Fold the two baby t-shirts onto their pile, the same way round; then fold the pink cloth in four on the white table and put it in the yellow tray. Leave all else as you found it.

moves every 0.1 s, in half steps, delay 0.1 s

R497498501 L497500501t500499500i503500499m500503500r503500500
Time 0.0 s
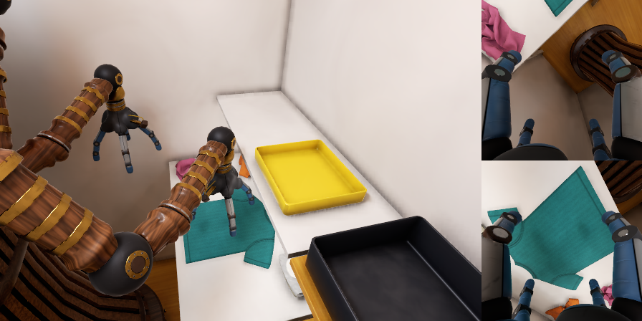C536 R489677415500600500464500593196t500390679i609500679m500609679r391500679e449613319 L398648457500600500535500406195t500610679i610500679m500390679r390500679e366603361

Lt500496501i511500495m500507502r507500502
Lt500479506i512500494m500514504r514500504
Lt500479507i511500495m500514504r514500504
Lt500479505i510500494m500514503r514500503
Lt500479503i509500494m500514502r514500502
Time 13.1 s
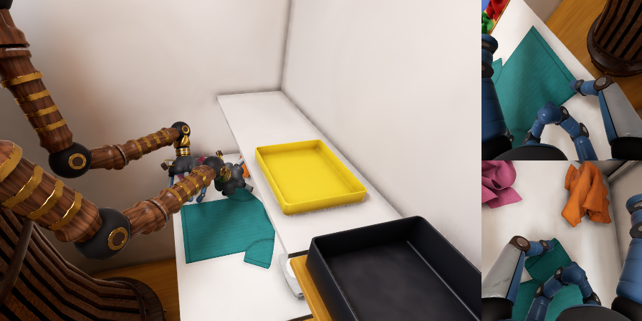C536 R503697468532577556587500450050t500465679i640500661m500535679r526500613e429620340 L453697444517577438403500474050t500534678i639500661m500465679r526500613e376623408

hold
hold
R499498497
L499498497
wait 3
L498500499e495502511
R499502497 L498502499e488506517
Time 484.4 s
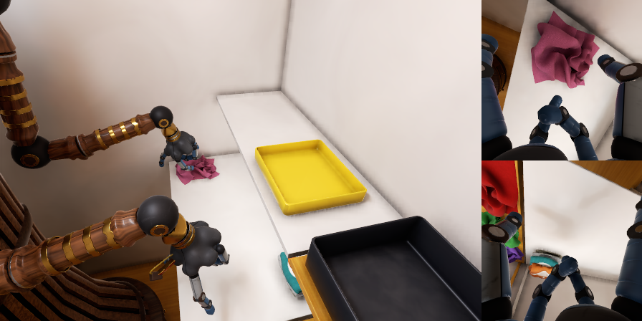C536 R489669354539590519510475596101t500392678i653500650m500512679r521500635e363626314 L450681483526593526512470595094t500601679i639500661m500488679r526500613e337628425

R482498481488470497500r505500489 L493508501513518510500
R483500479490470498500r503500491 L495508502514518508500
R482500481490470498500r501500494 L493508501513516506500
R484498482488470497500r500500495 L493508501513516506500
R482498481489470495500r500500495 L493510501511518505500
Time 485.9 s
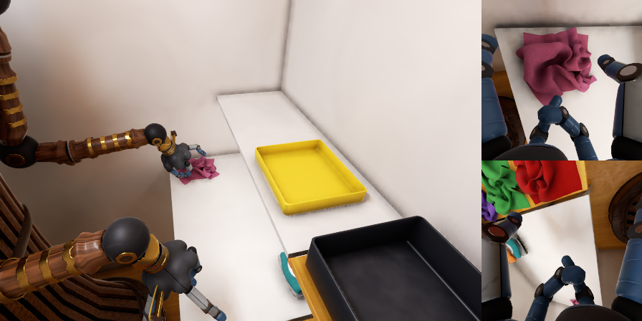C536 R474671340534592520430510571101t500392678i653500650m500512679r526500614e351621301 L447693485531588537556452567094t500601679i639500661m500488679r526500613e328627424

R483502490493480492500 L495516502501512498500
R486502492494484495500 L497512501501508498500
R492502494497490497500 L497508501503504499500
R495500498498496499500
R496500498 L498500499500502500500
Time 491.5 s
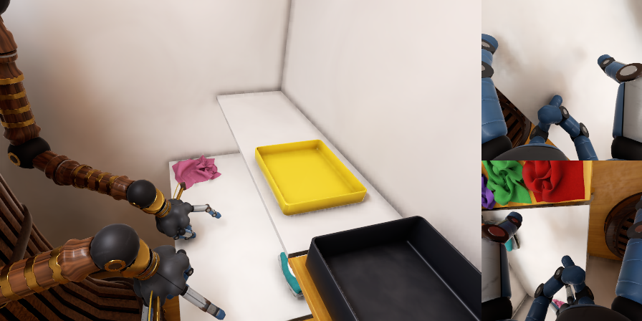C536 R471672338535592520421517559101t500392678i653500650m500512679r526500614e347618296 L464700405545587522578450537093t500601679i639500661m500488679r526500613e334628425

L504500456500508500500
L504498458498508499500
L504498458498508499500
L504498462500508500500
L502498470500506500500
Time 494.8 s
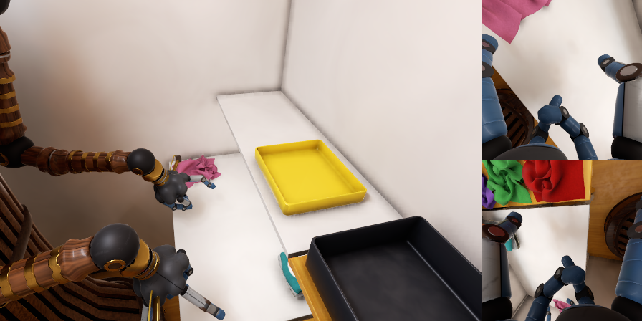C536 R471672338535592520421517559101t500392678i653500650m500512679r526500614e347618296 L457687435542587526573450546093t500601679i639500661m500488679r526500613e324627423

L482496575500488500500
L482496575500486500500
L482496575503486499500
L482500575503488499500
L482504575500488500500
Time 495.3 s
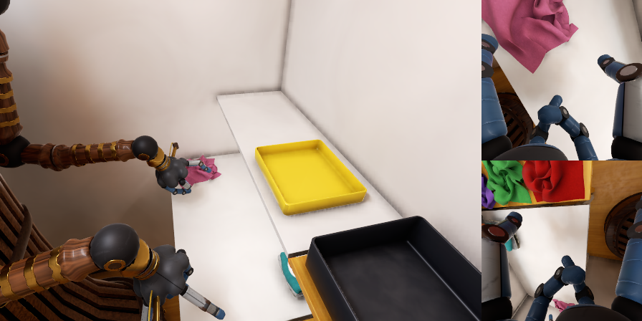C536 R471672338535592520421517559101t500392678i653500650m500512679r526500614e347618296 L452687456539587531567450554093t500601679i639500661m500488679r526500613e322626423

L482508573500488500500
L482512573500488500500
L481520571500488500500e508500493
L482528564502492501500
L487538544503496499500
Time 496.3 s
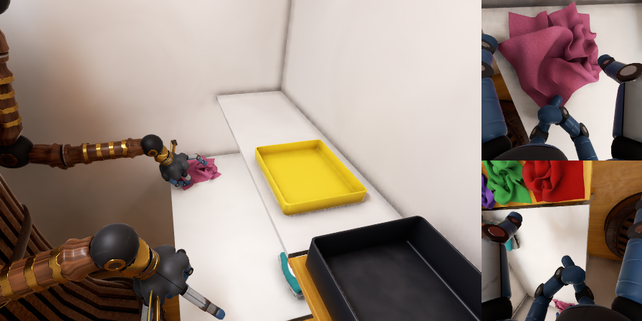C536 R471672338535592520421517559101t500392678i653500650m500512679r526500614e347618296 L447700479536587535561450561092t500601679i639500661m500489678r526500613e324626422

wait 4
L498500499
hold
hold
L498504499
L498506499
Lm500496502
Lm500492504
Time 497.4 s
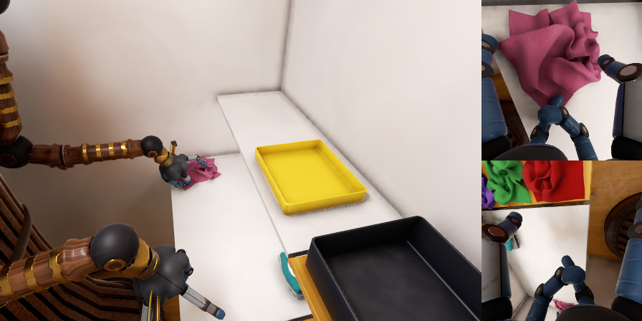C536 R471672338535592520421517559101t500392678i653500650m500512679r526500614e347618296 L447701479536586535561450561090t500601679i639500661m500492677r526500613e324626422

Lm500493503
hold
Lm500489505
L499502497m500494503
L501502492m500496503
L502504486m500497502
L502502481500502500500
L504502476500504500500
L506502472
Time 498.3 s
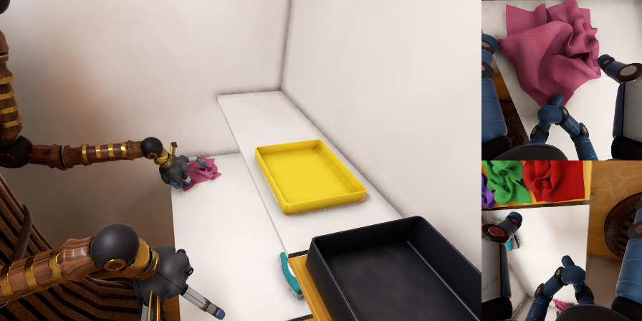C536 R471672338535592520421517559101t500392678i653500650m500512679r526500614e347618296 L447701476536586535562450561089t500601679i639500661m501492677r526500613e324626422

L504500471498504499500
L504500471
L507500470500504500500
L507500470
L506500472500504500500
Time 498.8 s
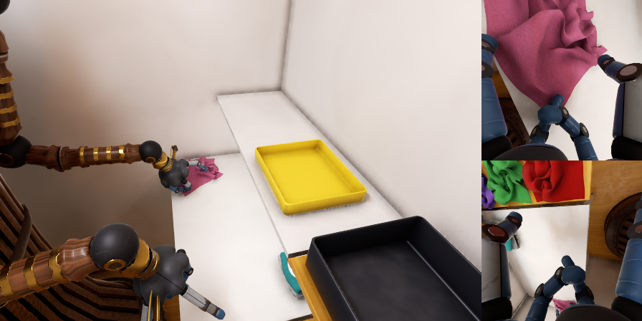C536 R471672338535592520421517559101t500392678i653500650m500512679r526500614e347618296 L449701469537587534564450559089t500601679i639500661m501492676r526500613e323626422

L506502472
L506500472498504499500
L506500472
L504500476500502500500
L503500479500502500500
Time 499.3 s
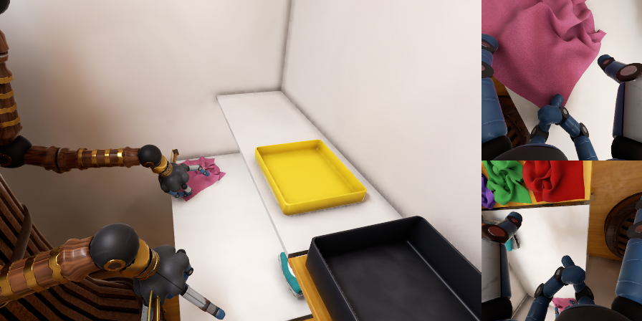C536 R471672338535592520421517559101t500392678i653500650m500512679r526500614e347618296 L451701461538587533565450557089t500601679i639500661m501493676r526500613e323626422

L503502484500502500500
L502500490500502500500
L500500496
hold
hold
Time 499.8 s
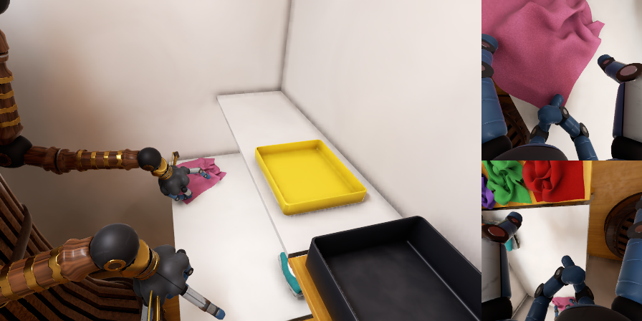C536 R471672338535592520421517559101t500392678i653500650m500512679r526500614e347618296 L452701458538587532566450556089t500601679i639500661m501492676r526500613e323626423

hold
hold
hold
hold
hold
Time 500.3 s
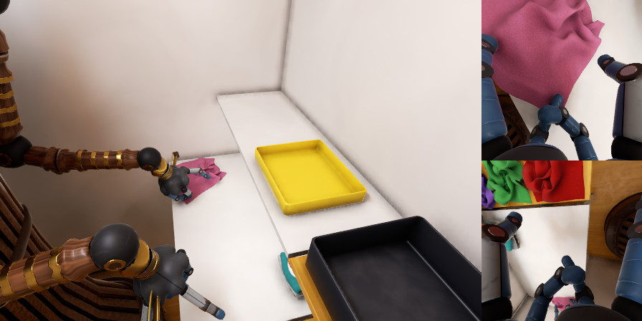C536 R471672338535592520421517559101t500392678i653500650m500512679r526500614e347618296 L452701458538587532566450556089t500601679i639500661m501492677r526500613e323626423

L502500496
L504500491
L507502485500502500500
L508502482
L512500477
L514502473500502500500
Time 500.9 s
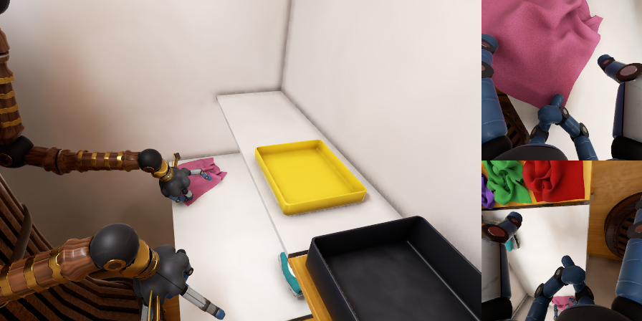C536 R471672338535592520421517559101t500392678i653500650m500512679r526500614e347618296 L454701454538587532567450555089t500601679i639500661m501492677r526500613e325627423

L517502472
L517500472500502500500
L519500473
L519500473498502499500
L519500473
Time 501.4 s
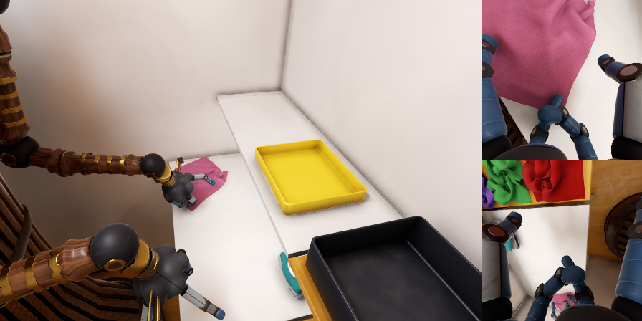C536 R471672338535592520421517559101t500392678i653500650m500512679r526500614e347618296 L459701447539587532568450554089t500601679i639500661m501493676r526500613e329627424

L519500473500502500500
L519502473
L520502474500502500500
L521500477
L521500477
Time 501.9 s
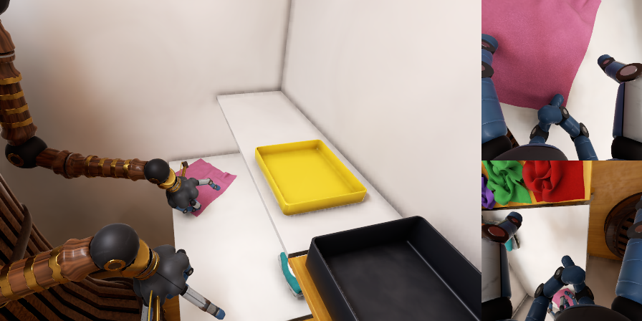C536 R471672338535592520421517559101t500392678i653500650m500512679r526500614e347618296 L464701440539587531569450553088t500601679i639500661m501493676r526500613e335628425

L521500477498502499500
L521500477
L521500477
L522500479
L520500480
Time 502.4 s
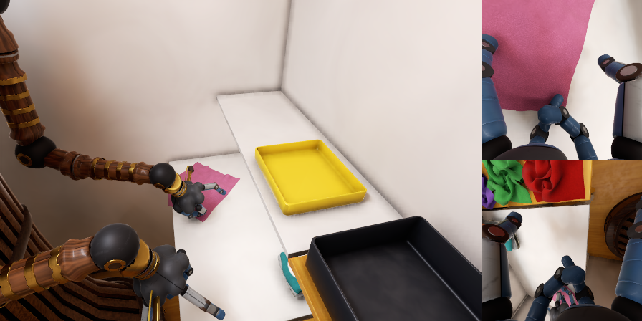C536 R471672338535592520421517559101t500392678i653500650m500512679r526500614e347618296 L471701433540587530569450553089t500601679i639500661m501493676r526500613e341629426

L516500483
L511500490
L507500494500502500500
hold
L501500498
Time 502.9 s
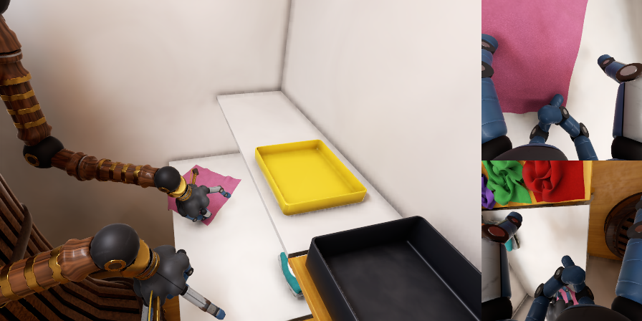C536 R471672338535592520421517559101t500392678i653500650m500512679r526500614e347618296 L474701430540587530569450552089t500601679i639500661m501493676r526500613e345629427

hold
hold
hold
L497494501
L497486501
L499476502
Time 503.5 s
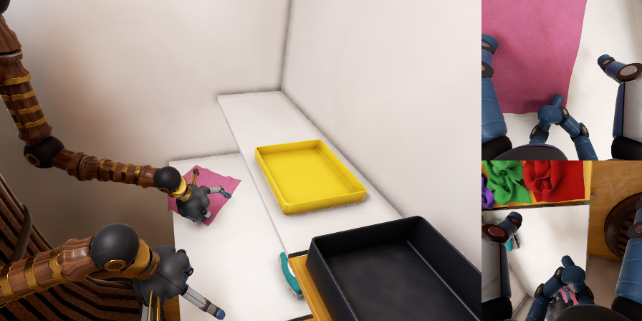C536 R471672338535592520421517559101t500392678i653500650m500512679r526500614e347618296 L475701430540587530569450552090t500601679i639500661m501492677r526500613e345629427

L500468500
L499460497
L499456493500498500500
L498456486497492501500
L496458479496488505500
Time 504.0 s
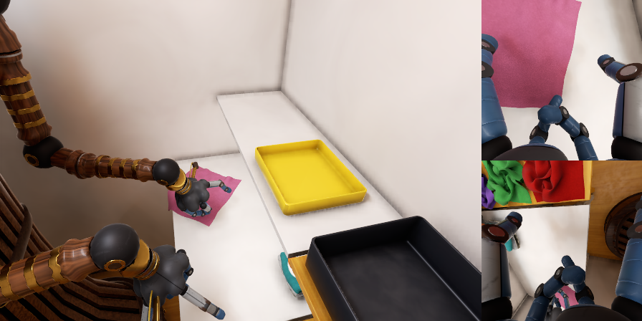C536 R471672338535592520421517559101t500392678i653500650m500512679r526500614e347618296 L475692429540587530569450553093t500601679i639500661m500488679r526500613e345629427

L497466477495486506500
L499474478494486504500
L499482482495490502500
L498486486497492503500
hold
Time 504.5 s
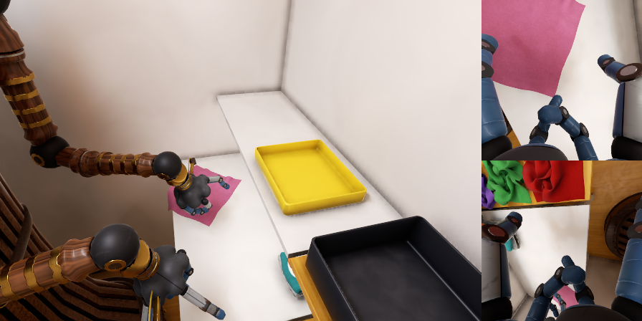C536 R471672338535592520421517559101t500392678i653500650m500512679r526500614e347618296 L474684423533589530564455563093t500601679i639500661m500488679r526500613e351629427

hold
hold
hold
hold
L496498509497498501500
L493498516497496503500
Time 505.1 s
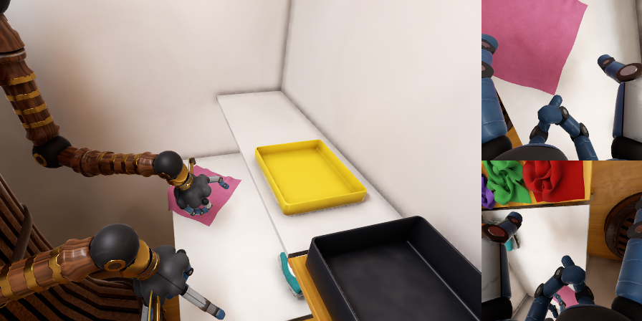C536 R471672338535592520421517559101t500392678i653500650m500512679r526500614e347618296 L474683422532590530563456564093t500601679i639500661m500488679r526500613e351629427

L487498525495492506500
L483500532492488507500
L482500540490486508500
L478500549486484511500
L477500551486484511500
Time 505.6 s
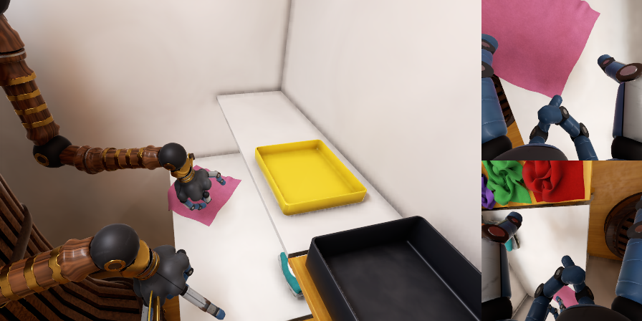C536 R471672338535592520421517559101t500392678i653500650m500512679r526500614e347618296 L470684431523594526559465573093t500601679i639500661m500488679r526500613e352629428

L478500554486484511500
L477502551485484513500
L477506551483484512500
L478512549484486510500
L478516549484486510500
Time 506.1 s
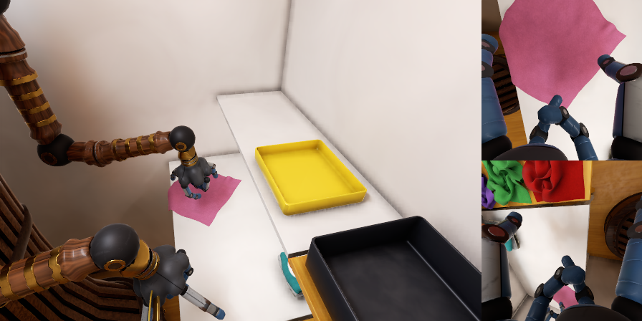C536 R471672338535592520421517559101t500392678i653500650m500512679r526500614e347618296 L465685443511598515550481584093t500601679i639500661m500488679r526500613e354629430

L479522547482488510500
L478530543484490510500
L483538532488492508500
L490542522491494505500
L493542510
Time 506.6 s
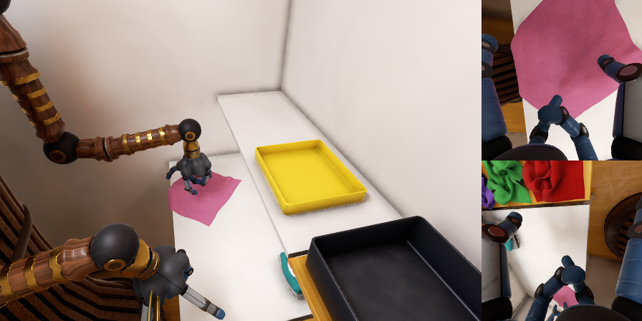C536 R471672338535592520421517559101t500392678i653500650m500512679r526500614e347618296 L459694455500600500542499591093t500601679i639500661m500488679r526500613e357629433

L497536503500498500500
L498528499
L498518499
L498510499
hold
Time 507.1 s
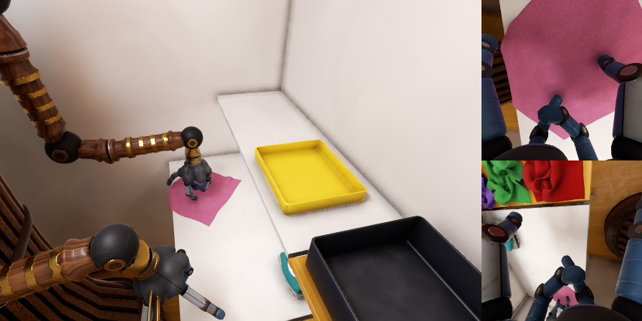C536 R471671338535592520421517559101t500392678i653500650m500512679r526500614e347618296 L459701456500600500541500591092t500601679i639500661m500489678r526500613e357629433

hold
L497504497500502500500
L500504491500504500500
L500504485500508500500
L500504480500510500500
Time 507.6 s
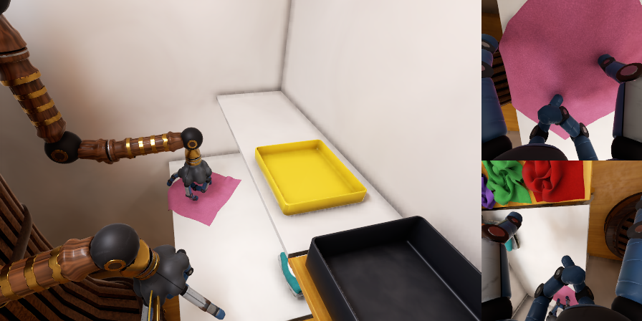C536 R471672338535592520421517559101t500392678i653500650m500512679r526500614e347618296 L459702455500600500542500591090t500601678i639500661m501492677r526500613e357629433

L501504474500512500500
L502504470500514500500
L503504469500516500500
L502504470500516500500
L502504470500514500500
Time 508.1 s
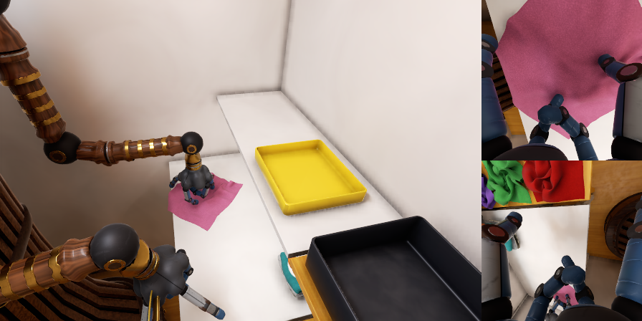C536 R471672338535592520421517559101t500392678i653500650m500512679r526500614e347618296 L460702448500600501553499585089t500602678i639500661m501493676r526500613e357629432

L502502470500514500500
L502502470498516499500
L502502470498516499500
L502502470500516500500
L502502470500514500500
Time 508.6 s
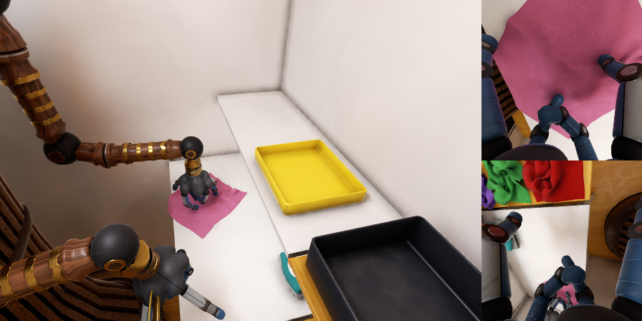C536 R471672338535592520421517559101t500392678i653500650m500512679r526500614e347618296 L462702439501600501565499576088t500601678i639500661m501494676r526500613e358629431

L502502470500514500500
L502502472498514499500
L502502477498514499500
L501502478500512500500
L499502482500508500500
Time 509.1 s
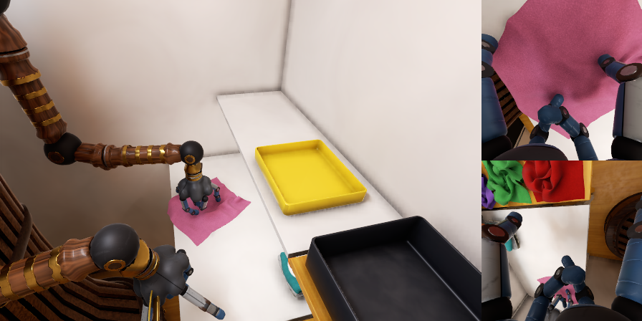C536 R471672338535592520421517559101t500392678i653500650m500512679r526500614e347618296 L463702433501600501574499567088t500601679i639500661m501494676r526500613e358629431

L499502488500506500500
hold
hold
hold
L498502495498502499500
L498502490498504499500
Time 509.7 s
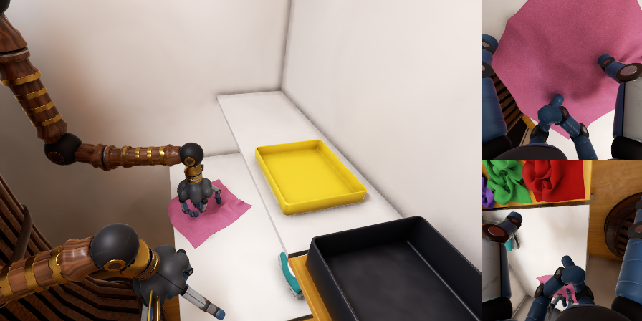C536 R471672338535592520421517559101t500392678i653500650m500512679r526500614e347618296 L463702431501600501576499565088t500601679i639500661m501494676r526500613e358629431

L499502487500508500500
L499502482500510500500
L500502476500512500500
L499502473500514500500
L500502471500514500500
